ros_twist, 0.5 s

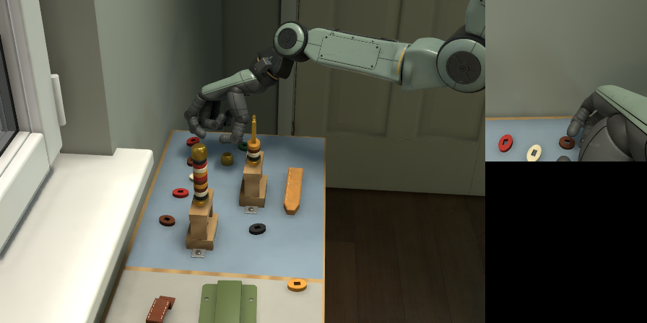R 628 65 61, 1 47 -88, 100 -6 -2, 18, tips 22 30 128, 23 82 130, 8 52 89, -13 49 79. Camera 33 1152 813, 37 -76 -54, -90 -43 0

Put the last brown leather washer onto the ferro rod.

twist: {linear: {x: 0.050, y: -0.006, z: -0.050}, angular: {x: -0.13, y: 0.00, z: -0.20}}
gripper: {position: 0.017}
thumb: {thumb_x: 0.000, thumb_y: 0.000, thumb_z: 0.000}
index: {index_x: 0.000, index_y: 0.000, index_z: 0.000}
middle: {middle_x: 0.000, middle_y: 0.000, middle_z: 0.000}
ring: {ring_x: 0.000, ring_y: 0.000, ring_z: 0.000}
